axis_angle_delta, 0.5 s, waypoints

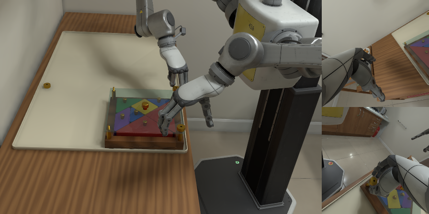R 378 37 96, 0 0 -100, -23 97 0, 35, tips 14 25 134, 26 76 135, 7 76 135, -11 45 66. L 472 423 234, 0 0 -100, -100 0 0, 104, tips 9 10 133, 25 -112 135, 6 -113 135, -11 -113 131. Base. Camera 750 1144 810, -23 -79 -57, -97 24 6

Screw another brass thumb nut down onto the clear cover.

right position: 0.0 -0.1 1.4; rotation: 0.00 0.00 1.00 16.4; gripper: 3.5; thumb: 0.0 -0.1 0.0; index: 0.0 0.0 0.0; middle: 0.0 0.0 0.0; ring: 0.0 -0.2 0.5
left position: 0.0 0.0 0.0
base: 0.0 0.0 0.0
